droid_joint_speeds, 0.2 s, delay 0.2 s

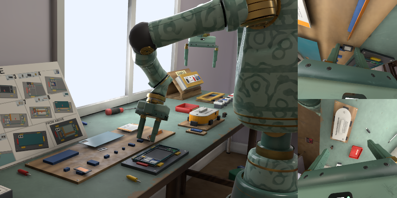R joints 118 48 -118 126 -110 86 -70, 384 -199 257, 0 1 -100, 88 48 0, 110. L joints 79 26 -117 96 -147 101 -34, 399 210 25, -1 43 -90, -100 -9 -3, 41. Torso joints 347. Camera -214 1259 415, 49 -85 -20, -86 -51 5

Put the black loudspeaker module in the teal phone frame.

[0.00, 0.00, 0.00, 0.00, 0.00, 0.00, 0.00, 0.00, -0.01, -0.01, 0.00, -0.02, 0.00, -0.01, 0.00, 0.77, 0.000]
